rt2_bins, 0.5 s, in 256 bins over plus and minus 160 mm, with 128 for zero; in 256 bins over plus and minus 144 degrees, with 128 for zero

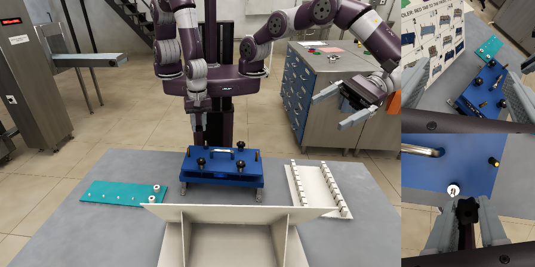R 324 -39 218, 1 -1 -100, 26 -97 1, 28. L 512 330 372, 27 -88 -40, -87 -40 29, 94. Base. Camera 1075 39 651, -85 -8 -52, -7 100 -4

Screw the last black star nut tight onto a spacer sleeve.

0 123 143 116 128 128 129 255 128 128 128 128 128 128 1 128 128 128
